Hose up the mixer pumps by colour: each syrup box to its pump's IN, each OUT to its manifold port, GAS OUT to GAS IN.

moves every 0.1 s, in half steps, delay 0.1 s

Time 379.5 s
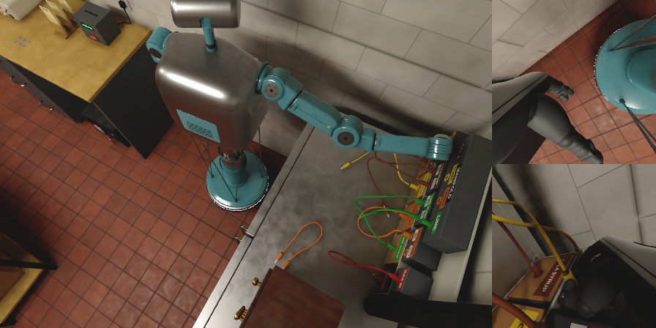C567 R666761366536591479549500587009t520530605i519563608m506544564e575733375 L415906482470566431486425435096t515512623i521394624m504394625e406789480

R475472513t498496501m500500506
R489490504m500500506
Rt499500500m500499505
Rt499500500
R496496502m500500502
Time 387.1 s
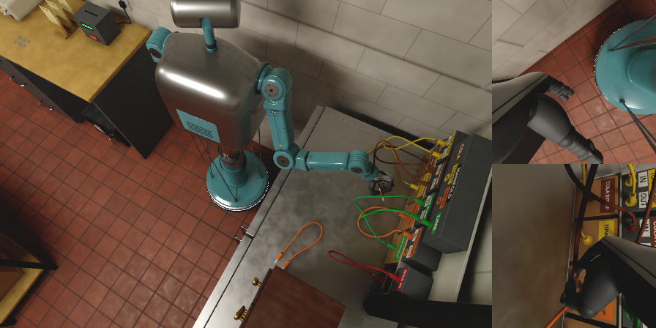C567 R617785337520579442595500532004t518533606i518559609m507545563e525776374 L415906482470566431486425435096t515512623i521394624m504394625e406789480

R490404543499464502500e506470459
R502402537499464502500
R509400534499462502500
R513400535500462500500
R519400534500464500500
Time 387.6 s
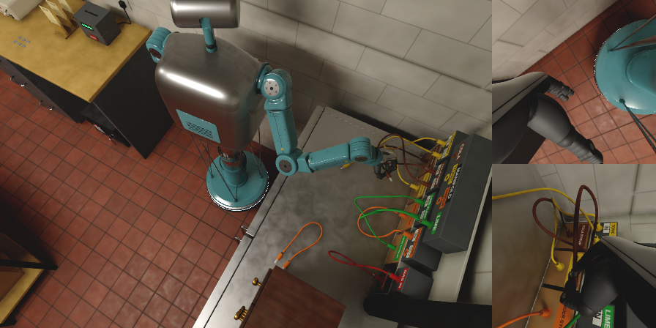C567 R618759348538578450579501562004t519533607i518559609m507545563e530765362 L415906482470566431486425435096t515512623i521394624m504394625e406789480

R525404534500466500500
R533408535500466500500
R544416538503468500500
R561434539503470500500
R578458536501474498500
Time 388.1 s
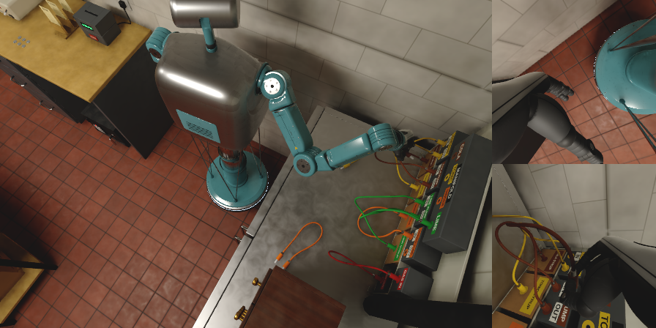C567 R630736358551579465557500582004t519533607i518559609m507545563e547748357 L415906482470566431486425435096t515512623i521394624m504394625e406789480

R590486520501484498500
R592508504
R581516489500498500500
R563514480
R536510482t500515492
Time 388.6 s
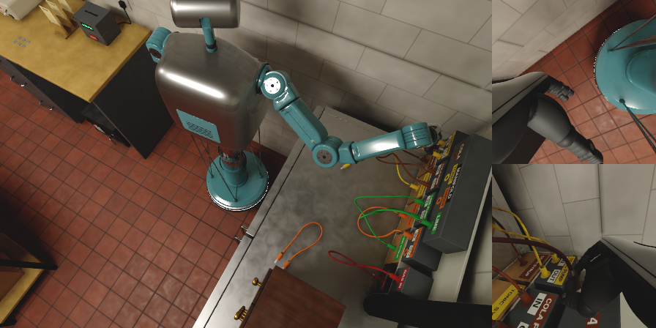C567 R651736359553579470549500587003t519534606i518558609m507545563e561738361 L415906482470566431486425435096t515512623i521394624m504394625e406789480

hold
hold
hold
hold
hold
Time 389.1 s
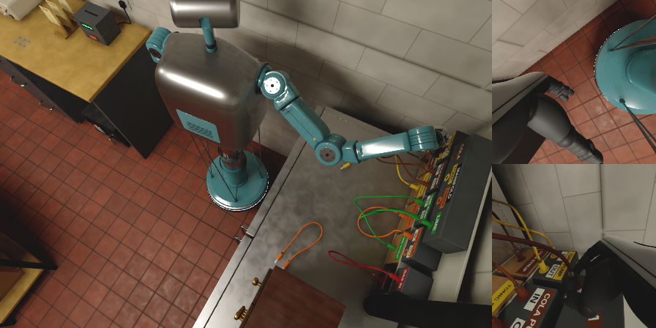C567 R653737358553579469550500587003t517534606i518559609m507545563e561737361 L415906482470566431486425435096t515512623i521394624m504394625e406789480

hold
Ri504484489
hold
R504500498504500505500
R512502494506500512500
R515502494508498516500
R515502494510498517500
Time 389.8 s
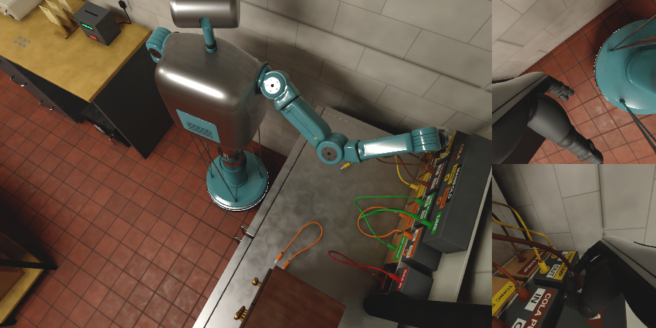C567 R654737357550582471550500587003t517534606i518559609m507545563e563735362 L415906482470566431486425435096t515512623i521394624m504394625e406789480

R513500492508500513500
R513500492
R513500492e516488515
R512500494e516492515
R509500494e512494511
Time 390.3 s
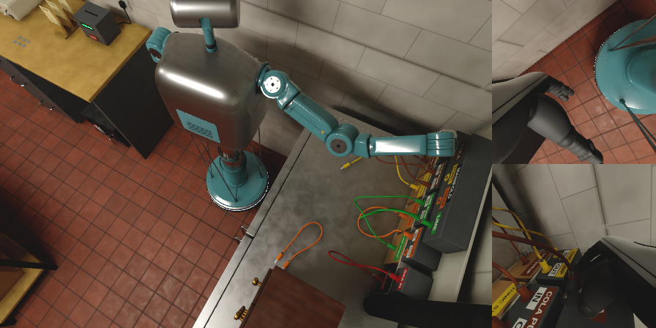C567 R657737355543587476549500587003t517534606i518559609m507545563e570726367 L415906482470566431486425435096t515512623i521394624m504394625e406789480

R508500496
R508500496
hold
hold
hold
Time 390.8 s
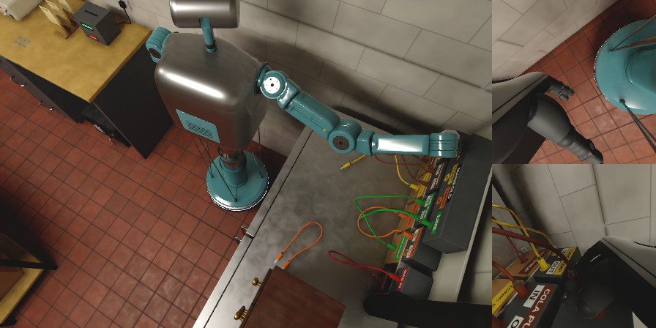C567 R659737355543587476549500587003t517534606i518558609m507545563e571725368 L415906482470566431486425435096t515512623i521394624m504394625e405789480

hold
R505502496
R509502492t502521488i505479484
R513502490t502523486i505477482
R515502486500500500500
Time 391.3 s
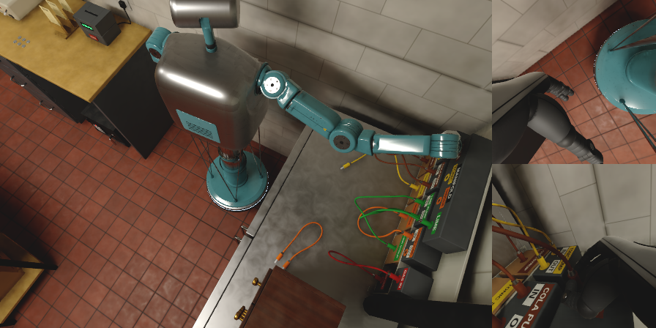C567 R659737354543587476549500587003t517534606i518558609m507545563e572723369 L415906482470566431486425435096t515512623i521394624m504394625e405789480

R516504485
R519504484e517476520
R522504484t503522486
R521504486
hold
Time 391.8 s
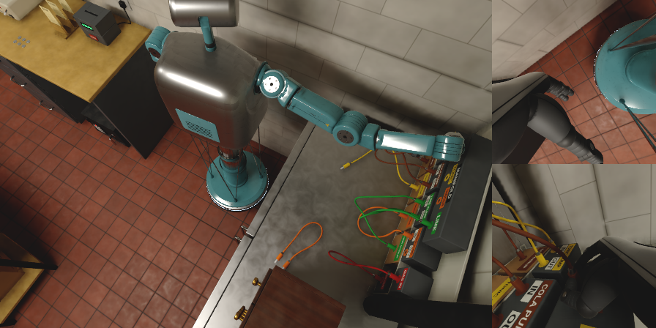C567 R661738353543587477548500588001t520535604i519559608m507545563e575719372 L415906482470566430486425435096t515512623i521394624m504394625e407788480

R513502490
hold
hold
hold
R504500491t500519490i504479486
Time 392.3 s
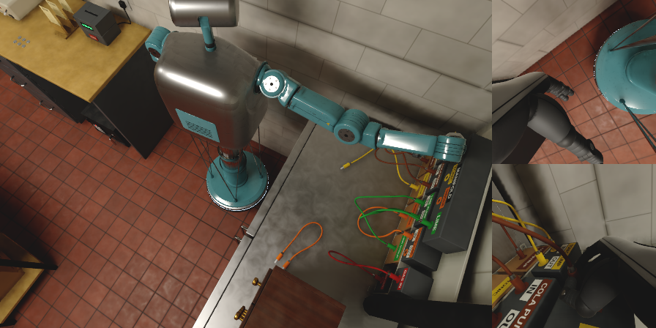C567 R661738352543587476548500588001t521536604i519559608m507545563e575718372 L415906482470566431485425435096t515512623i521394624m504394625e406788480

R498500499t499514493i502484490
R497500500t500505498i501493497
Rt501500500i501500500
Rt501499500
Rt501498499i500500499
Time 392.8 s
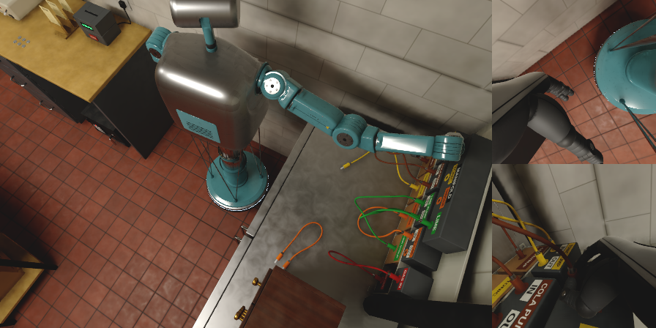C567 R661737353543587476549500587003t520535605i519561609m507545563e574722371 L415906482470566431486425435096t515512623i521394624m504394625e407788480

Rt501497500i500501499
Rt500494501i500504499m500500502
Rt498494501i499505499m500499506
Rt497498501i498504499m500498507
Ri498501500m500499507
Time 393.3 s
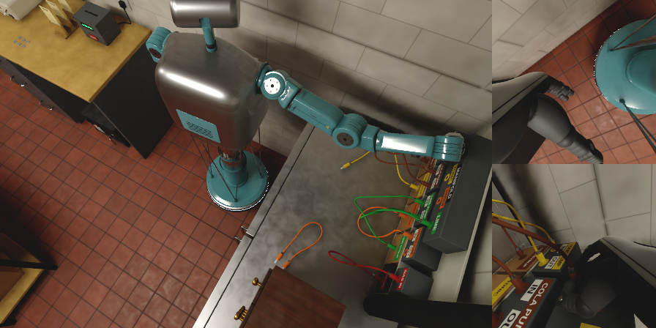C567 R661738352543587476549500587012t519528605i518566608m507544568e574722371 L415906482470566431486425435096t515512623i521394624m504394625e407788480

R498500503i499499500m500500506
R483500512t499500501
R469502521
R476502519
R488502509
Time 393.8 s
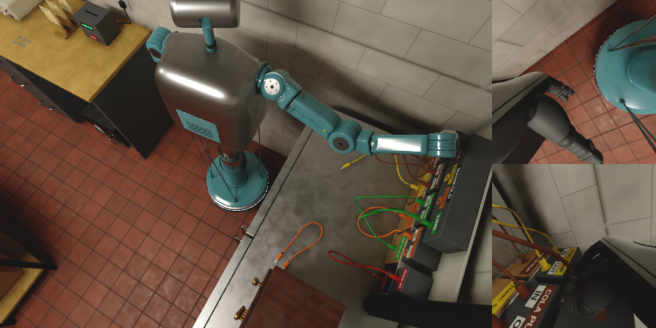C567 R657738356543587476549500587011t518529607i517565608m507543574e571729369 L415906482470566431486425435096t515512623i521394624m504394625e407788480

hold
Rt500502500i500497500m500500501
Rt500505500i501495500
Ri501495500
Ri501495500
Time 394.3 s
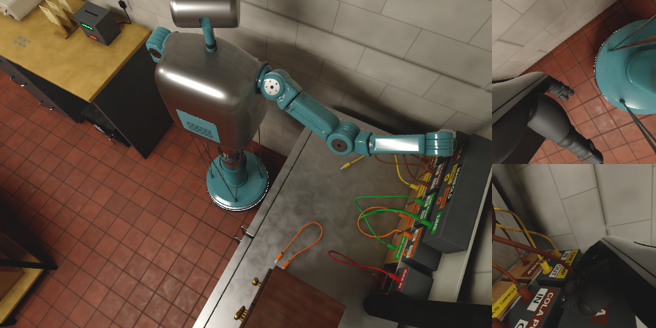C567 R656738356543587476549500587005t518532607i518561608m507543574e571730369 L415906482470566431486425435096t515512623i521394624m504394625e407788480

Ri500495500
Rt500501500i500495500
Rt500502500i500495500
Rt500503500i501495500
Rt500503500i501495500
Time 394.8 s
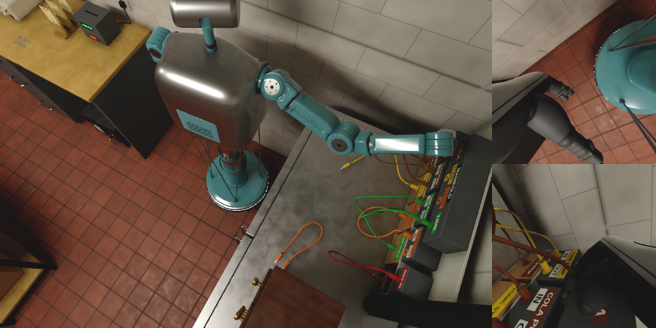C567 R656738356543587476549500587000t518535607i519554609m507543574e571730369 L415906482470566431486425435096t515512623i521394624m504394625e407788480

Rt500501498i500497498
Rt501506496i501494496m500500497
Rt501509495i502491495
Rm500500497
R501498498m500500497
R504498498m500500497
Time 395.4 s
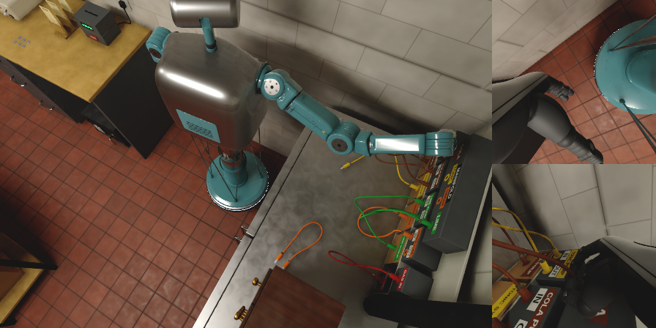C567 R657738356543587476549500587000t518536606i523552608m507543571e571729369 L415906482470566431486425435096t515512623i521394624m504394625e407788480

R509498494t500509496m500500497
R514500491t500511495i498491495m500500497
R516500489t500512494i498490494m500500497
R520500487t501513493i500488493m500500497
R521500486t501514492i502486491m500500497
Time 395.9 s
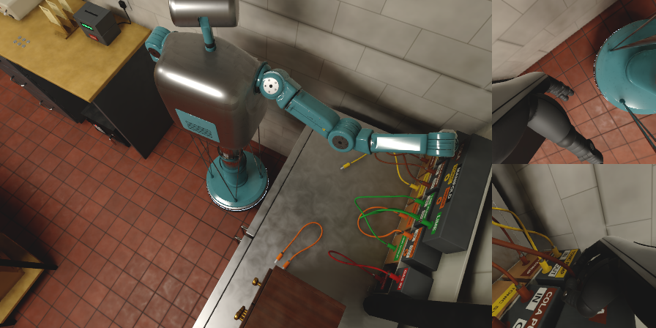C567 R657738356542587476549500587000t519536606i519553607m507544566e572727370 L415906482471566431485425435096t515512623i521394624m504394625e406789480

R520502487
R518502486m500501498
R518504486i503487493
hold
hold
R509500492t500513494
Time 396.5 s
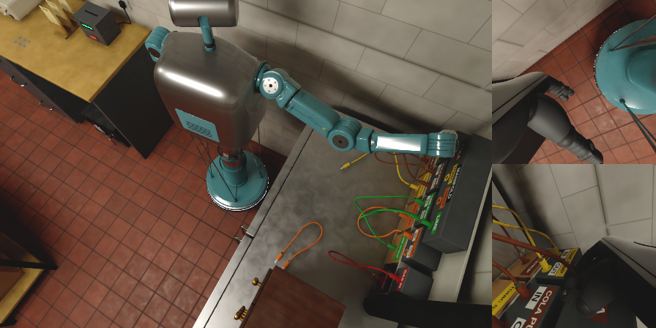C567 R658738355543587476548500587000t520537604i519553606m507545563e572727370 L415906482471566431485425435096t515512623i521394624m504394625e406788480

R501500498t499508497i501493496m500500502
R501500498500500500500t498498502i499505500m500500504
R501498498t498491501i498513501m500500507
R496488502t498490501i498514501m500499505
R486476509502500501500t499491501i499512501m500500503
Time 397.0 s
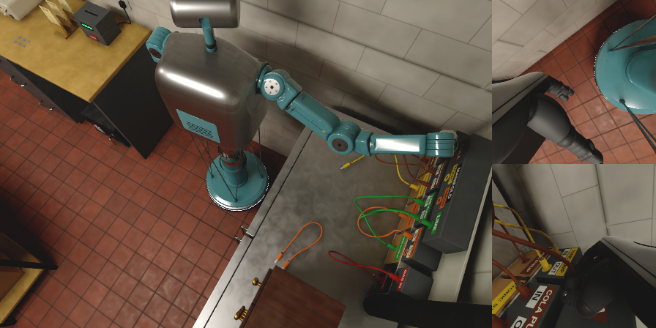C567 R657738355544586475549500587006t518532606i518561607m507544568e572729369 L415906482470566431486425435096t515512623i521394624m504394625e407788480

R482464511t499496501i499504500m499499505
R481460508t500499500
R489472504i500499500
Ri500499500
hold
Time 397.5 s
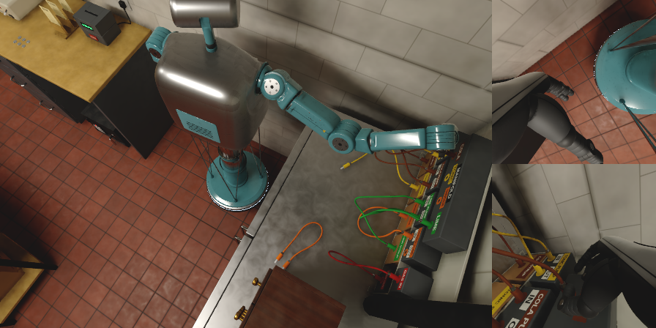C567 R654730357543587476549500587015t517526606i517568608m506543574e572727369 L415906482470566431486425435096t515512623i521394624m504394625e407788480

hold
R465490506492500497500t500502500i500498500
R432484511482500494500i501497499
R420494510477508490500i500498500
R427508507476516489500t500502499i501497499m500501500
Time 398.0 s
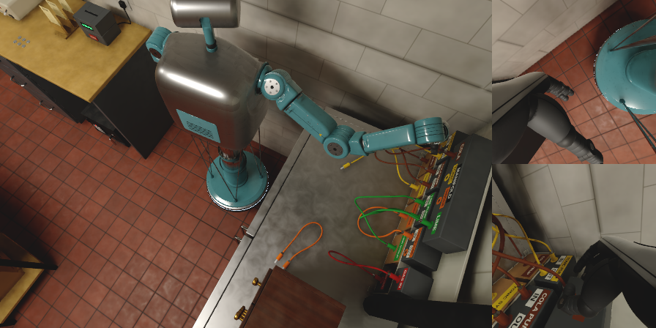C567 R643728358547581465551507586012t518528606i518566607m506543574e566737365 L415906482470566431486425435096t515512623i521394624m504394625e407788480

R436522505477522487500t500500501i499500500
R442530501480526487500t500499500i500501500
R445534496484528485500
R450536493485528484500
R453540489485528484500
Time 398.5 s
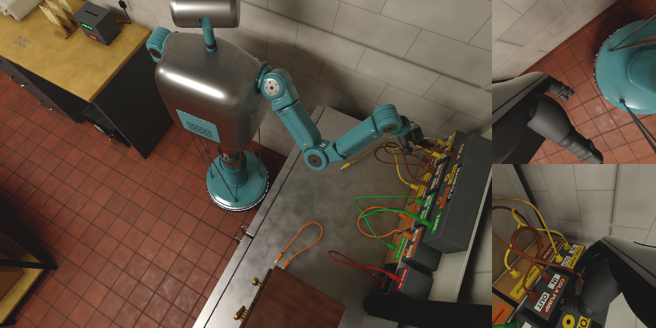C567 R627735357545566440571514569013t517528606i518566608m506544574e550754363 L415906482470566431486425435096t515512623i521394624m504394625e407788480

R455542486486530482500
R458542483489530482500
R459540481490530483500
R461540478493530482500
R463542477494530481500
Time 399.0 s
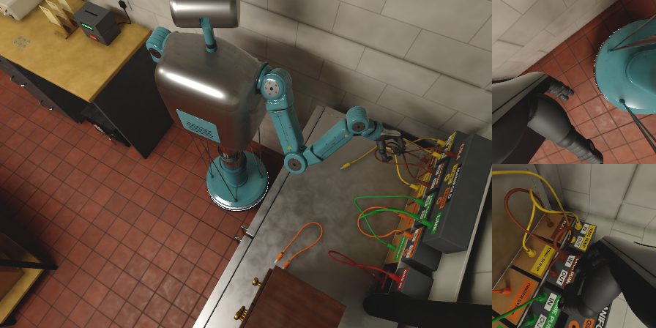C567 R616745352536552423589506545013t517527606i518566608m506544574e533769367 L415906482470566431486425435096t515512623i521394624m504394625e407788480

R464542475497532480500
R465540473497532480500
R465540473499532482500
R463540472503532482500
R463540477505532484500
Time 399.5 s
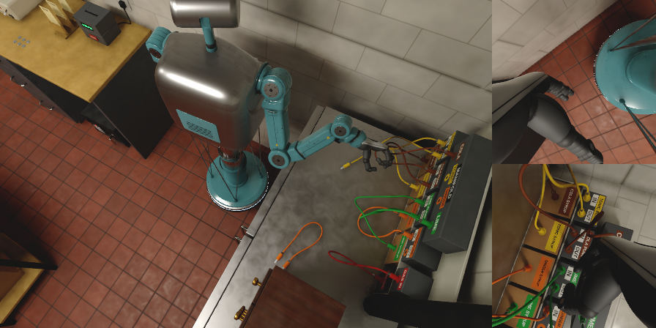C567 R605756345520547414598489517013t517527606i518566608m506544574e519780379 L415906482470566431486425435096t515512623i521394624m504394625e407788480

R462540481506532485500
R462540491509534484500
R462540501511534486500
R464536515511532488500
R468534526513532490500
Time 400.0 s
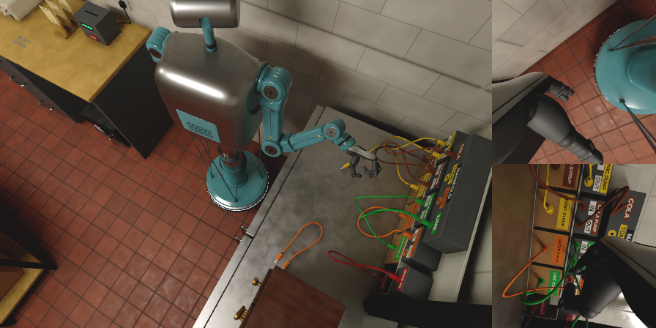C567 R594766344501553415596476486013t517527606i518566608m506544574e514787398 L415906482470566431486425435096t515512623i521394624m504394625e407788480

R473532535514534491500
R480532540518534493500
R487530540518532496500
R491532541518532496500
R497532540518532496500
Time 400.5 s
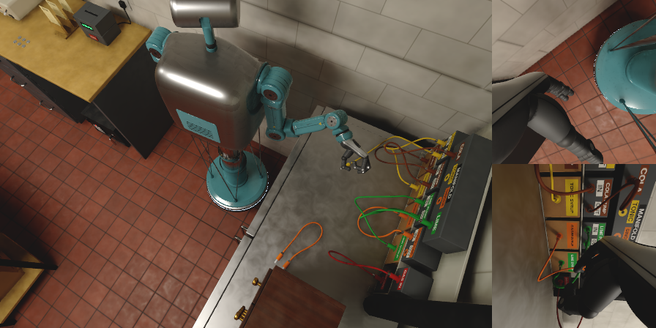C567 R589774353483564425587474458013t517527606i518566608m506544574e519789414 L415906482470566431486425435096t515512623i521394624m504394625e407788480

R501534541518532499500e543492550
R508536539522532501500
R511538536520532503500
R513538535522530504500
R515540534522528504500
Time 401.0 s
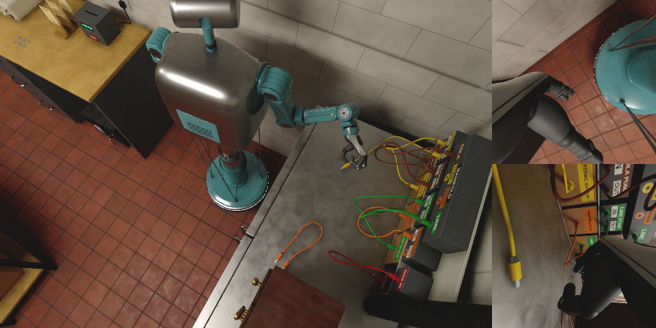C567 R590786366462577449568486428013t517527606i518566608m506544574e533786430 L415906482470566431486425435096t515512623i521394624m504394625e406789480

R517540530521528506500
R518540526520528507500
R514524515514518505500
R505508506
hold
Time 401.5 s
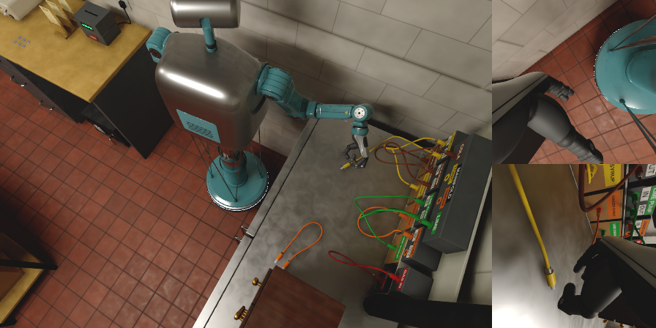C567 R593793372450581468554500416013t517527606i518566608m506544574e543781434 L415906482470566431486425435096t515512623i521394624m504394625e406789480

hold
R500524497495508506500
R500548497493518512500
R501550498496514509500
R500536500
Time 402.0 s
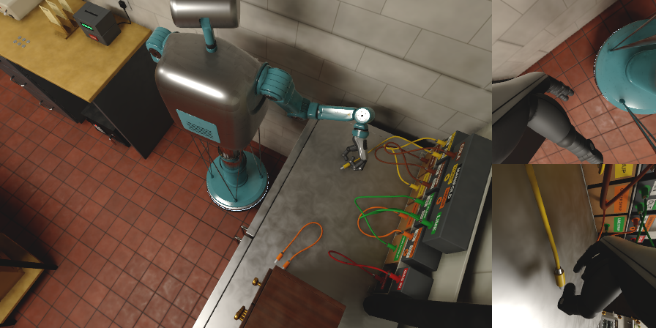C567 R593800372443577470547500411013t517527606i518566608m506544574e543781433 L415906482470566431486425435096t515512623i521394624m504394625e406789480

R497524500
R499516502
hold
R501504498
hold
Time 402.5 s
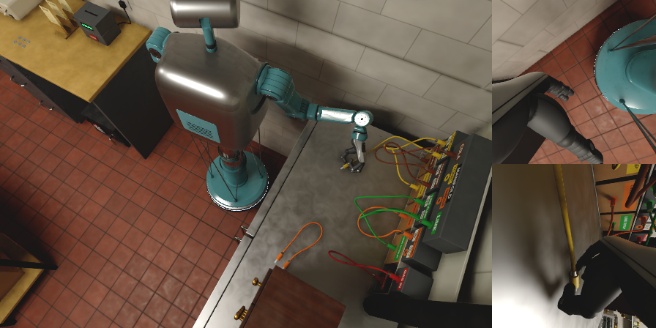C567 R592804372443577470546500411013t517527606i518566608m506544574e542782433 L415906482470566431486425435096t515512623i521394624m504394625e406789480

R500500500
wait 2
Rt500505500i500495500
hold
Ri500495500
Ri501495500
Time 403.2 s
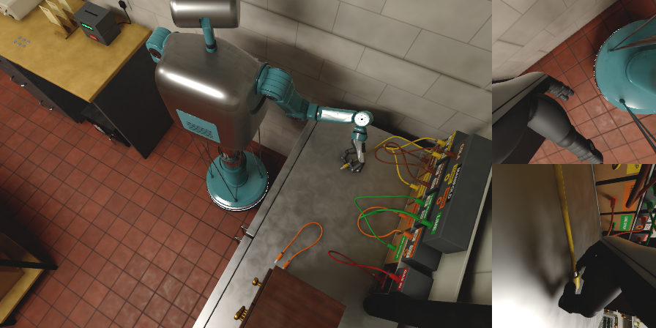C567 R592804372444577470547500411007t518531606i518563608m506544574e542782433 L415906482470566431486425435096t515512623i521394624m504394625e406789480

Rt500501500i501495500
Rt500498500i500499499
Rt500501499i500498498m500500499
Rt501504497i501496497m500500497
Rt501507497i501494497
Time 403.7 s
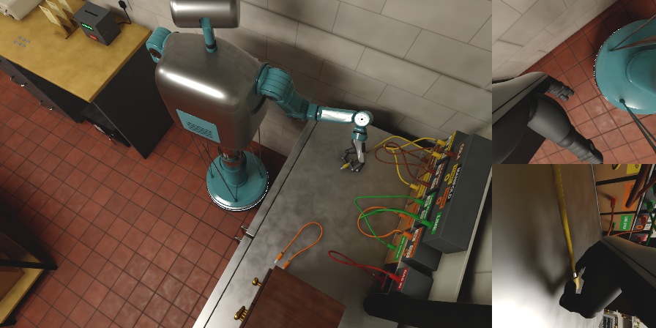C567 R592804372444577470547500411005t517532606i518560607m506544573e542782433 L415906482470566431486425435096t515512623i521394624m504394625e406789480

Rm500500497
R500496500t500507498i501492497m500500497
R500488500m500500497
R500478500t500507497m500500497
R500468500m500500497
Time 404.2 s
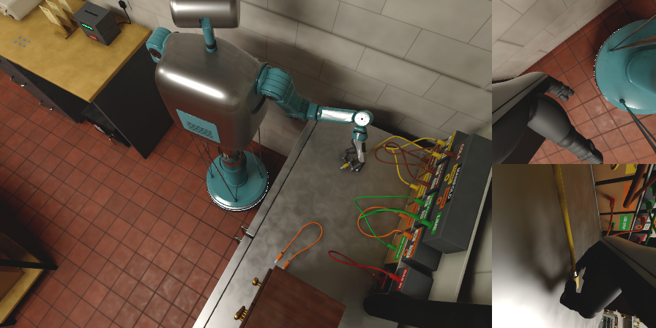C567 R592803372444577470547500411004t518533606i518559608m506544568e543782433 L415906482470566431486425435096t515512623i521394624m504394625e406789480

R500460500
R500454500m500500497
R500462500
hold
R500496500m500501498
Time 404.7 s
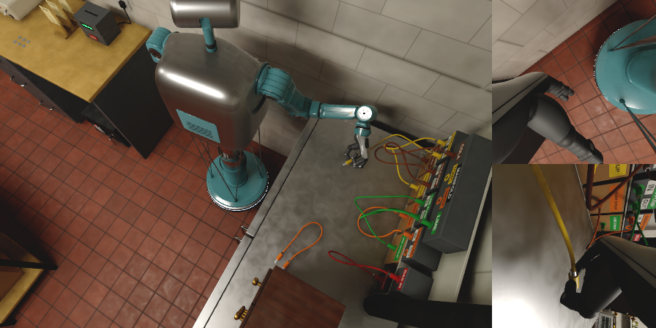C567 R592793372444577470547500412004t518533606i518559608m506544564e546780434 L415906482470566431486425435096t515512623i521394624m504394625e406789480

hold
hold
R500500503
R501500508 B499500498
R504500515500498500500 B497499496
R506500522500496500500 B495498493
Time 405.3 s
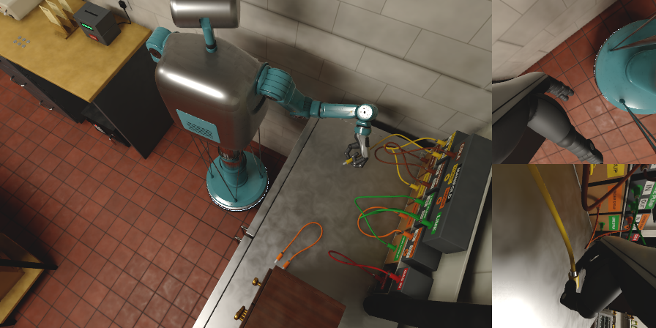C567 R592793372443577470547500411004t518533606i518559608m506545563e545780433 L415906482470566431485425435096t515512623i521394624m504394625e406789480

R508500529500496500500 B494497491
R509500537500496500500 B493497490
R512500544500496500500 B491497488
R513500552500494500500 B490496486
R513500555502494501500e493496520 B489495484
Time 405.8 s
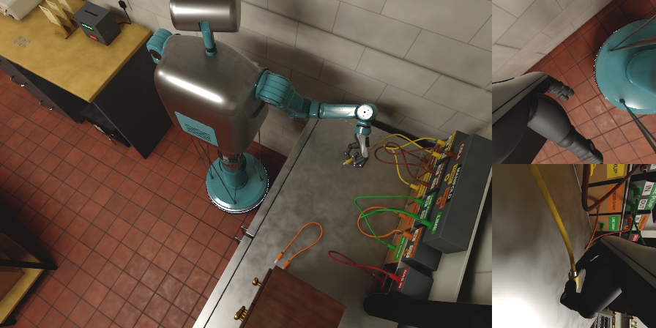C567 R592793372444577470547499412004t518533606i518559608m506545563e544779431 L417906479467566432483425436096t515512623i521394624m504394625e407789478

R515502559502494501500 B488495483
R519502564500492500500 B487495482
R517500570500492500500 B487495481
R517500573500492500500 B486495480
R519500574500492500500 B485494479
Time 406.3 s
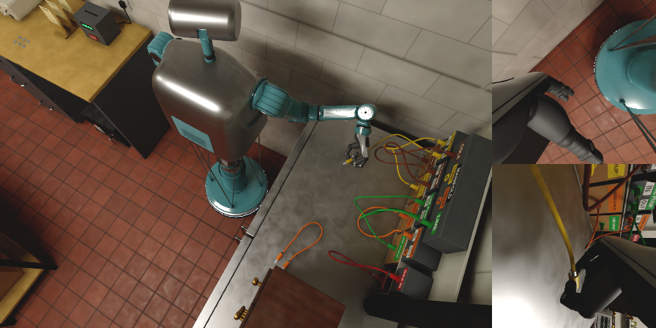C567 R592793372443577470547500412004t518533606i518559608m506545563e541776424 L419906474462566435478425437096t515512623i521394624m504394625e410789473

R520500576500492500500 B485494479
R519500577502492501500 B485494479
R519500577501490498500 B485494479
R518500576501490498500 B485494479
R517500573500492500500 B486494479
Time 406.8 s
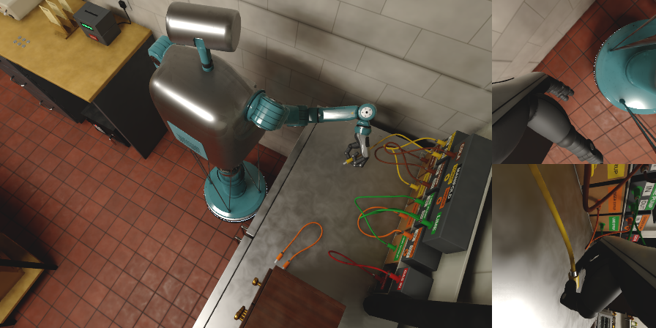C567 R592793372444577470547500412004t518533606i518559608m506545563e538772417 L422906468457566438473425439096t515512623i521394624m504394625e412789468

R518500572502492501500 B486495479
R518500569500492500500 B486495480
R516500568500492500500 B487495482
R514500561500494500500 B488495484
R515500554500494500500 B489496485
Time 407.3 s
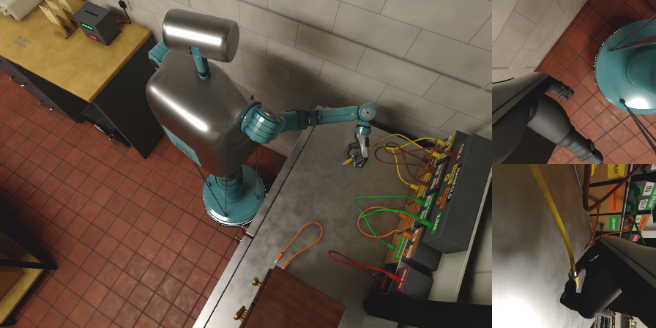C567 R592793372443577470547500412004t518533606i518559608m506545563e537768410 L423906462453566441469425442096t515512623i521394624m504394625e414789463

R513500550501494498500 B491496486
R511500546501494498500 B492496488
R511500538 B493497490
R508500529502498501500 B494498492
R504500521502498501500 B495499493
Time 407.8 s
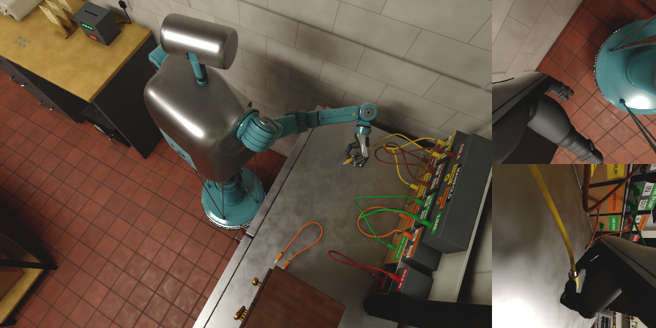C567 R593793373444577470547500412004t518533606i518559608m506545563e536765406 L424906459450566443466425443096t515512623i521394624m504394625e415789460

R504500515500498500500 B497499496
B499499498
hold
R502500501
hold
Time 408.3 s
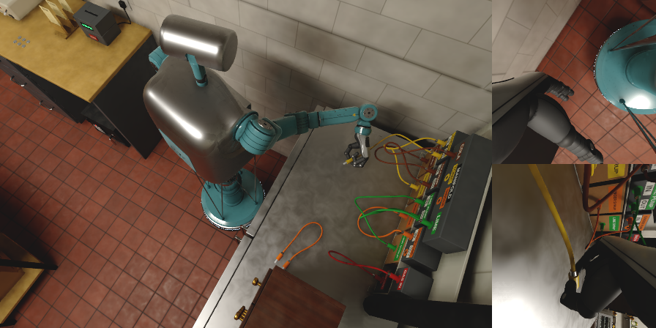C567 R593793372443577470547500412004t518533606i518559608m506545563e536763405 L424906458450566444466425443096t515512623i521394624m504394625e415789460

hold
hold
R495476486502490494500e484520491
R491452476502480487500t501511494i503488493m500500501e471540475
R491448473502472484500t501514492i503485491e469546464
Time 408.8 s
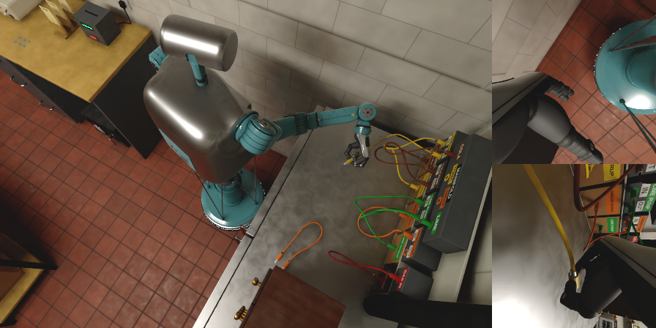C567 R592788370449580467553499415004t518533606i519559608m506545563e533767403 L424906458450566444466425443096t515512623i521394624m504394625e415789460

R495456474502468484500e475546453
R499460474501464486500t502515492i501484490e477542450
R501464473500464487500m500500499e477532460
R502464471500466487500
R505466471498466486500
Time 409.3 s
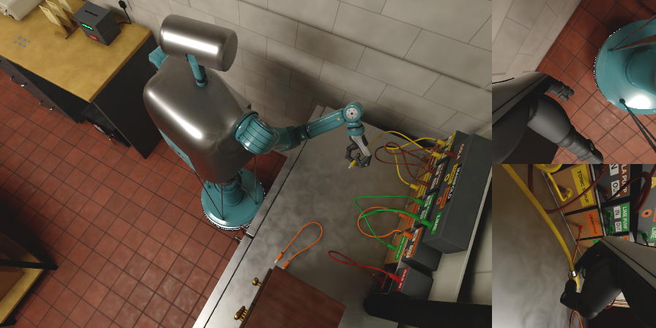C567 R592777362473585455576491436003t518534606i518559608m506545563e527777392 L424906458450566444466425443096t515512623i521394624m504394625e416789460

R509470469498466486500e487524458
R510472467500466487500e491524453
R511472466500466487500
R513472467497464488500
R515474466497464488500
